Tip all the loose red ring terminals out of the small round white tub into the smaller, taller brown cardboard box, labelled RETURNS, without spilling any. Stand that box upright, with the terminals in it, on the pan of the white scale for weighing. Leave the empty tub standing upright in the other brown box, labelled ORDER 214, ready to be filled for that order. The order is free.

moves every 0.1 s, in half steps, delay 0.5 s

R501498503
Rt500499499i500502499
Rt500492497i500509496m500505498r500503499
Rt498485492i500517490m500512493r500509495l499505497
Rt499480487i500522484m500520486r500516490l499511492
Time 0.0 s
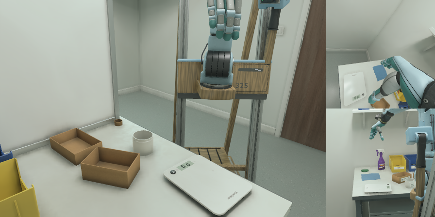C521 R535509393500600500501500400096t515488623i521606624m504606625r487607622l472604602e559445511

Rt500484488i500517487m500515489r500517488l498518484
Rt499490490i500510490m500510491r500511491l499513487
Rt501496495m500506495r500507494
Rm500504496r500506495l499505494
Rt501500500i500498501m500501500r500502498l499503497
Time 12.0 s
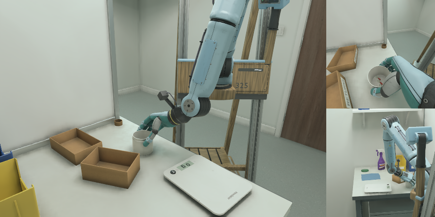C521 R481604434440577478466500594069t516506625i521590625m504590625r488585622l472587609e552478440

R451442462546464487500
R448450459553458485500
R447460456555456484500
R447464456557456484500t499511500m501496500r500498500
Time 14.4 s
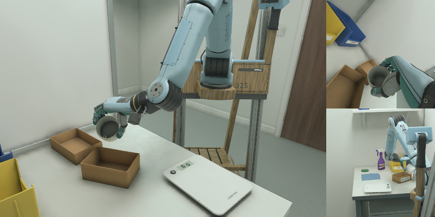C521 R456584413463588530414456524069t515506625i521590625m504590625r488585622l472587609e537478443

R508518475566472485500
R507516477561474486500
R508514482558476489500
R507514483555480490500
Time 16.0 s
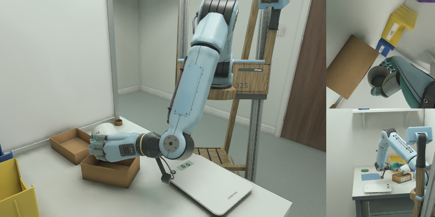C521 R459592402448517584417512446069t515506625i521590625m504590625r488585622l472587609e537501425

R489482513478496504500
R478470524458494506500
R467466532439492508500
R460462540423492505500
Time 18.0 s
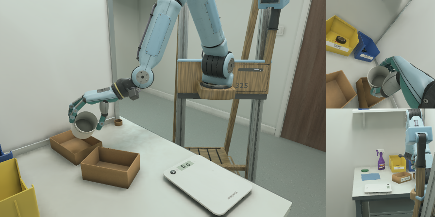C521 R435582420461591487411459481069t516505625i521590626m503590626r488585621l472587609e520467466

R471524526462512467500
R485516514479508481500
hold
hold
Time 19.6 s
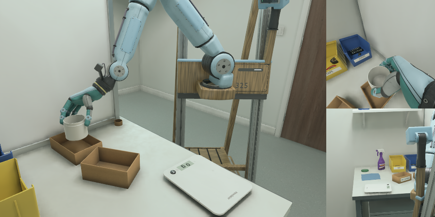C521 R423587430492577437401500512069t515505625i521589626m503590626r488585621l472587609e493471499

R503540503e473530494
R504526501e481522494
R502516501t500508500i500496500m500497500r500499500e489514496
R502506501t500503500i500499500m500499500e494508498
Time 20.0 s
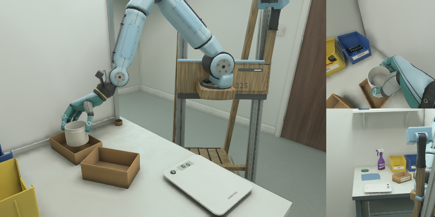C521 R423594430492577437401500512069t515505625i521589626m504590626r487585621l472587609e488476499

Rt500499500i500501500m500501500r500501500e498504499
Rl500501500
Ri500501500m500501500r500502500
Rt500499500i500501500m500501500l500502500
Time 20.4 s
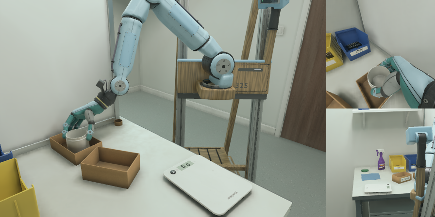C521 R423602430492577437401500512069t515505625i521589626m504590626r487585621l472587609e483481498

Rt500497500i500503500m500503500r500503500l500503500
Rt500492500i500507500m500506500r500508500l500507497
Rm500506500r500511500l500509496
Rl500507497
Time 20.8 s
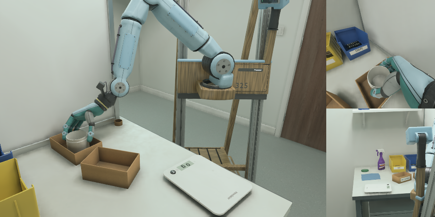C521 R423603430492577437401500512073t515503625i521591626m504591626r487586621l472588609e482482498

Rr500505501l499507497
hold
hold
hold
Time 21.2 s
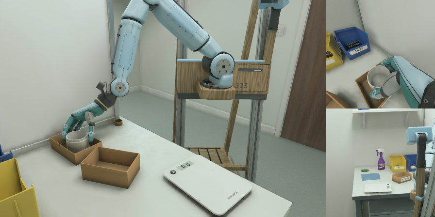C521 R423603430492577437401500512083t515498625i521596626m504596626r487592621l473591609e482482498

Rl500502499
hold
R504496501
hold
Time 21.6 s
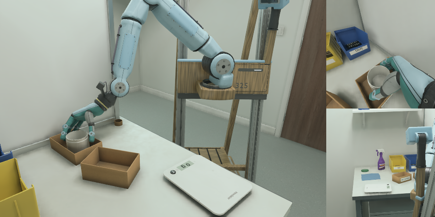C521 R423603430492577437401500512088t515495625i521598626m504598626r487599622l472597606e482482498

hold
R502488501
R502476501
R504452499502494501500
R510430495506488502500
R520414483513474504500
R532414470521462507500t500498500i500503500m500503500r500503500l500503498
R545428457528448511500t500497500i500504500m500504500r500504500l500504498
R556444448534440513500t500498500i500502500m500502500r500502500l500503498
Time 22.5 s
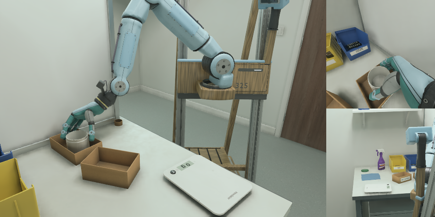C521 R423601430492577437401500512088t515495625i521598626m504598626r487599622l472598606e483481498

R562464442535434515500t500496499i500503499m500504500r501504500l499505497
R565476439534430517500t500497499
R565486441532430518500t500494498i500506498m500506499r500506499l499505497
R565492441530430518500t500499499i500502499m500502499r500501500l500501500
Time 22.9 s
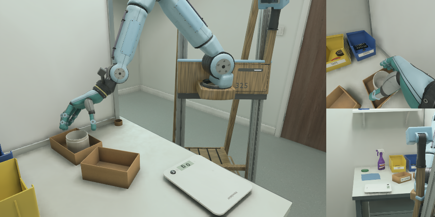C521 R426590428498580440400498501090t515494625i521599626m504599626r487600622l473598606e491473500

R565498441529430520500t500496498i500505498m500504498r500504498l500503498
R567504441528428519500t500498499i500502499m500502499r500502499
R569508440527428521500t500494497i500506497m500505498r500505497l500504497
R571514441524428522500t500498499i500502499m500502499r500502499l500502499
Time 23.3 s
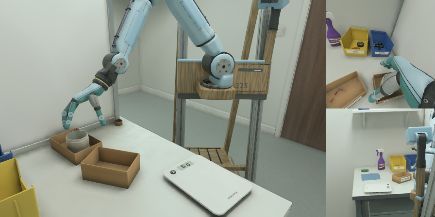C521 R436584418510591460408493461096t515490624i521603625m504604626r488605622l472603603e497468499

R569522440523432522500t500495497i500505497m500505497r500505497l499508494
R568530444519436521500t500493496i500507495m500507495r500507496l500506495
R554532454514450517500t498491495i500509494m500509494r500508494l500510492
R542528467509462511500r500506496
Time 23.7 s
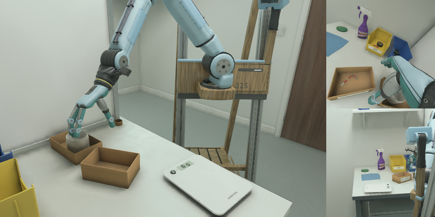C521 R447584409511597481431494428096t515486622i521608623m504608624r488609620l472604602e495469499

R524518482506478506500t500497498i500503498
hold
hold
hold
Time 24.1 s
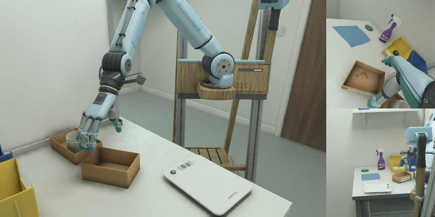C521 R457588400504600496462498407096t515479618i521614619m503615620r487616616l473609599e491474496

hold
R501508503
R501522503t500502501i500499501m501499501r500498501l500499501
R503544503m501500500
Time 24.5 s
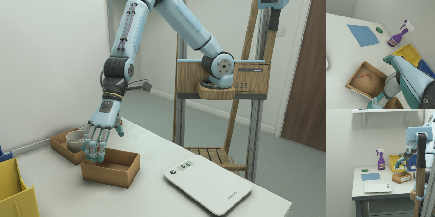C521 R461592397500600500475500403096t515475615i521619616m503620617r487620614l472616593e488477493

R504560501t500506503i500497502m500498501r500497502l500497503
R502566501t500502501m500497502
R502560501m500499501r500497503l500497503
R501542503t500503501i500497501m500499500r500497502
R501526503t500499500i500498502m500498502
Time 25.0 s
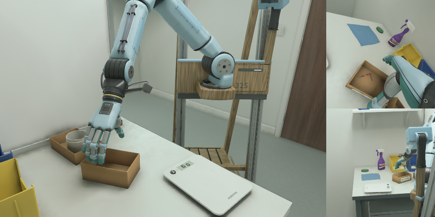C521 R461593397500600500475500403096t515475616i521619616m504620617r487620614l472616593e488478492

R502512501t500501501i500501500m500500501
Rt500502501i500499501m500499501
Rt500501500m500498501
Rt500501500i500497501r500497502l500498501
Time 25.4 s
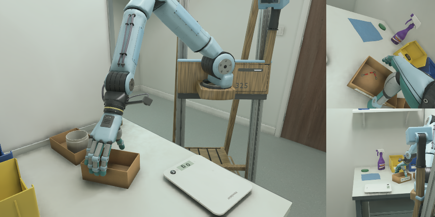C521 R461604397500600500475500403096t515478617i521616618m504618618r488616617l472612597e486481486

Rt500504502i500495502m500497501r500495503l500496503
Rt500501501i500497502m500498502r500498501l500493505
Rt500504503i500495504m500495504r500496502l499493504
Rt500505504i500493504m500492505r500494502l500492505
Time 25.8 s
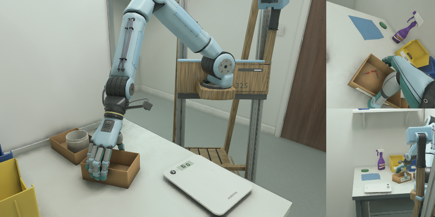C521 R461607397500600500475500403096t515481619i521615619m504617620r488614617l472611598e486483484

Rt500509504i500490504m500489503r500490502l500493503
Rt500499499i500499500m500489501r500489501l500505497
Ri500499500m500489500r500494500
Rt500508503i500498501m500502500r499500500
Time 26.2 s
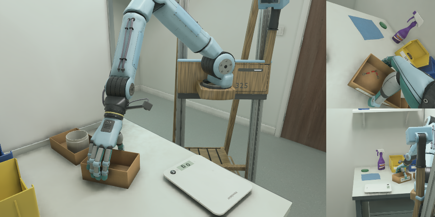C521 R461607397500600500475500403096t515483620i521611621m504613622r488611619l472605602e486483484

Rt500513504i500495502r500502500
Rt500516505i500493503m500504501
Rt500514504i500491503m500500501r500499501
Rt500511503r500497501
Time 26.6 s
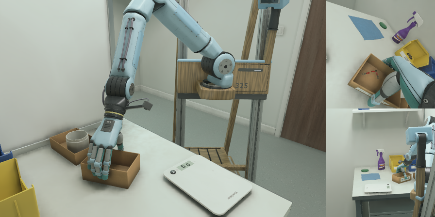C521 R461607397500600500475500403096t515483621i521607623m504601625r488600621l472602603e486483484

Rm500499500r500498500
Ri499490503r500499500
hold
hold
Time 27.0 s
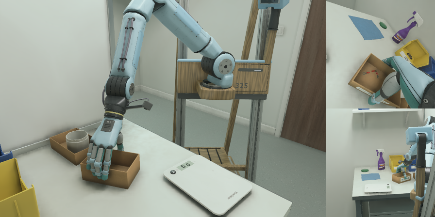C521 R461606397500600500475500403096t515486622i521610623m504604626r488601621l472606601e486483484

R505492504
R510482501
R528466498500498500500
R550454495500492500500t502510503i500493502
R578448491499482502500
R600448488500474500500
R616454486500462500500
R620460485500456500500
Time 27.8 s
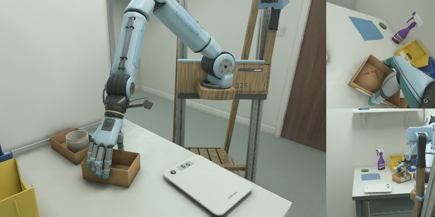C521 R462605397500600500475500403096t514485622i521607624m504603626r487600622l472606601e486482484

R620466485500450500500
R621470483500446500500
R619474483498444499500
R618476485498444499500
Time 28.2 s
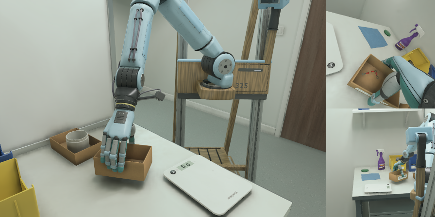C521 R474598395500600500484500401096t516484622i521607624m504603626r487600622l472606601e491477486

R620480485499444497500e446558506
R620482485501444498500e450560493
R622488484501446498500e460560475
R622492484500448500500e473552460
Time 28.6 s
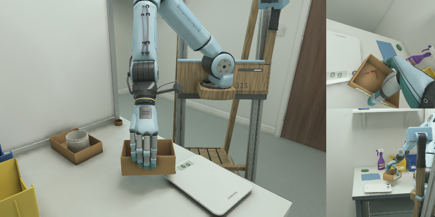C521 R490593393499600500508500400096t516484622i521607624m504603626r487600622l472606601e488477491

R622504484500456500500t499511503e488544446
R614514485500462500500e496536440
R592522489500474500500
R563524493500484500500
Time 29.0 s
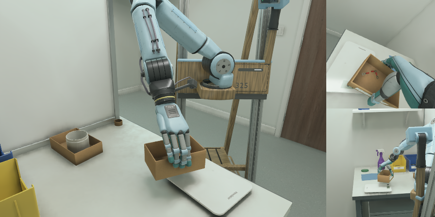C521 R511590390500600500542500409096t516484622i521607624m504603626r487600622l472606601e481485492

R537518497
hold
hold
hold
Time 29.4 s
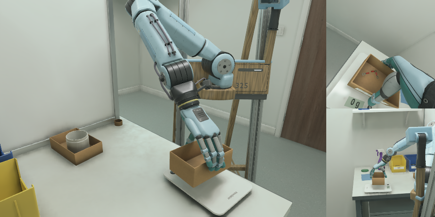C521 R530591387499600500563501422096t515484622i521607624m504603626r487600622l472606601e478492485

hold
R509496499
R519496493t502511503i499493502
R535496484498498499500
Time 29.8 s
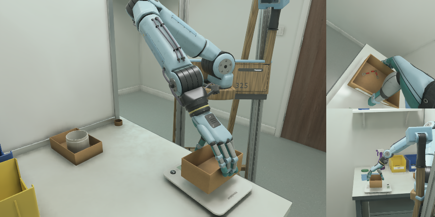C521 R536594386499600500566501425096t515484622i522607624m504603626r487600622l472606601e480494478

R550498474
R561498467500496500500
R568500465500494500500t499510503
R570502465500492500500
R567506467500490500500
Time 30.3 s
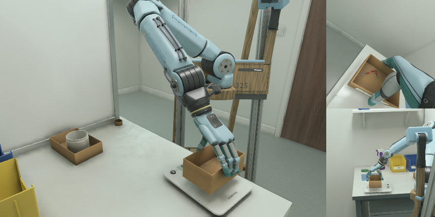C521 R538594386500600500566500425096t515485622i521607624m504603626r487600622l472606601e480493478

R555516473500492500500
R542526480500494500500
R524532489
R514534494498498499500
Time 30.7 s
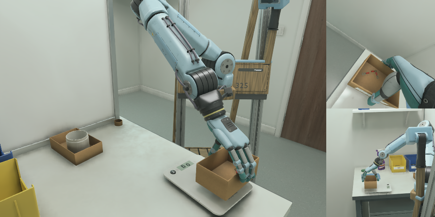C521 R547594380500600500568500427096t516484621i521607624m504603626r487600622l472606601e485492470

R506526500
R504518501t501509503i500496501
Rt500503501i500499500
Rt500500499i500501500
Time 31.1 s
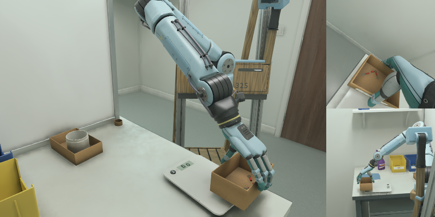C521 R555597376500600500571500430096t515483621i521606624m504603626r487600622l472606601e490494461

R501502503500500500500m500501500r500501500l500501499
Rt500499499i500501499m500502500r500502500l500502499
Ri500502499
Rt500497499i500504498m500504499r500504500l500503498
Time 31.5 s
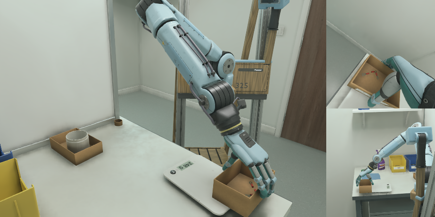C521 R556601375500600500572500430096t515482621i521606624m504603626r487600622l472606601e491496458

Rt500495497i500510494m500509495r500509498l500506496
Rt500494496i500514492m500510494r500512495
Rt500497497i500511492m500508495r500510495
Rt500501500i500505496r500507496
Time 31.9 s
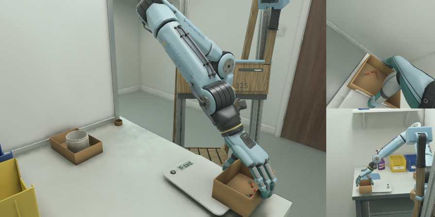C521 R556602375500600500572500430096t515481620i521607624m504603626r487601622l472607600e491496458

Rt503503502m500502499
Ri500499501
Rt500501501
Ri500499501
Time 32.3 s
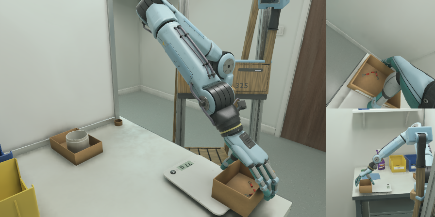C521 R556602375500600500572500430096t515475616i521614621m504613621r487611619l472613596e491496458

Rt498501500
hold
hold
R501488503t500498499i500501499m500502499r500502499l500501499
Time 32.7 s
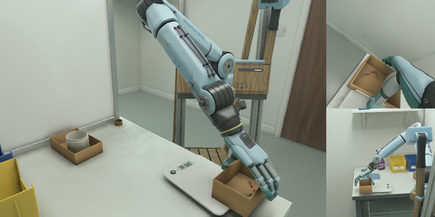C521 R556602375500600500572500430096t517477618i521617618m504616620r487616616l472614595e491496458

R501474503t500498499
R501442503t500497498i500502498m500503498r500503498l500502498
R501412503t500499499i500501499m500501499r500501499l500501499
R499386502t500497498i500503498m500503498r500503498l500503498e489470547
R501374503t500498499i500502499m500501499r500501499e491468549
R501388503t500496498i500503498m500503498r500503497l500503497
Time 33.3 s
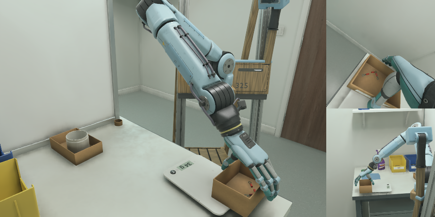C521 R556602375500600500572500430096t515478618i521616619m504616619r487617616l472614595e491496458

R501412503i500502498
R502448501
hold
hold
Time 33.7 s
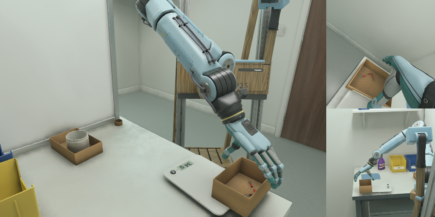C521 R556591375500600500572500430096t515475616i521618617m504619618r487619614l472616593e490492463

R501496503
hold
hold
hold
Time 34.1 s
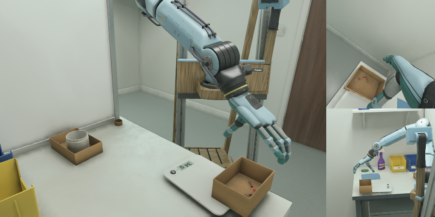C521 R556576375500600500571500430096t515472614i521621615m504622616r487622611l471618591e490488469

R501510503
R501526503
R501554503
R499578502t500502500i500499501m500498501r500500501
R499596502i500499500m500499500r500498502l500498502
R499602502t500506503i500497502m500497501r500495504l500495505
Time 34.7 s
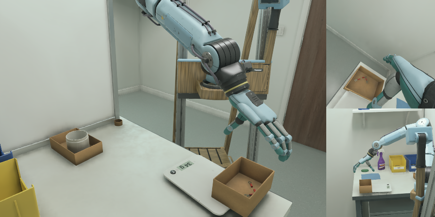C521 R556575375500600500572500430096t515472614i521621614m504622616r487622611l471619590e490488469

R501592503t500502502m500497502r500498502l500499501
R501578503t500504503i500497503m500496504r500496503l500498502
R501554503i500496503m500496503r500496503l500496503
R501536503i500495503m500496503
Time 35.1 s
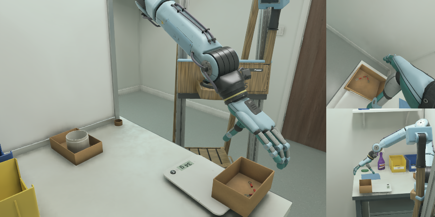C521 R556581375500600500572500430096t515472614i521621614m504622616r487622611l471619590e490490466

Rt500502500
Rt500501500i500499500m500499500
Rt500503501i500498501m500498500
Rt500500501m500498501r500498501l500498502
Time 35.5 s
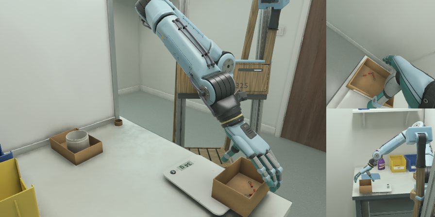C521 R556597375500600500572500430096t515477617i521618616m504618618r487619615l471616593e490494460

Rt500503502i500495503m500495503r500494503l500495504
Rt500506504i500493505m500492505r500491504l500492506
Rt500509505i500491505m500490504r500489503l501491506
Rt500511504i500490503m500489502r500489502l501492505
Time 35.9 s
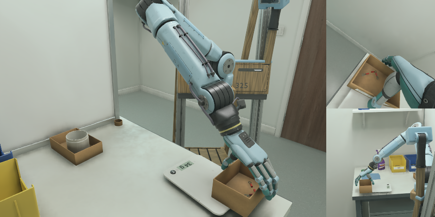C521 R556602375500600500572500430096t515480618i521613619m504614621r487615617l472612597e491496458

Rt500500499i500499500m500499500r500495501
Rt501507502i500497501m500502500r500499500l500499501
Rt500509503i500499501m500501500r500499500
Ri500497501
